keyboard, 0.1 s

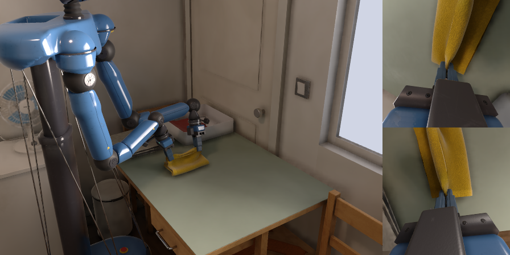R -121 878 1609, 24 96 13, 51 -1 -86, 7. L 19 880 1700, 10 94 -32, -58 32 75, 7. Base. Camera 949, -1 41 91, 100 2 0

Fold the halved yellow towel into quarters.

R> a2 f5 w3 x2 L> a2 f5 w3 k1 x3
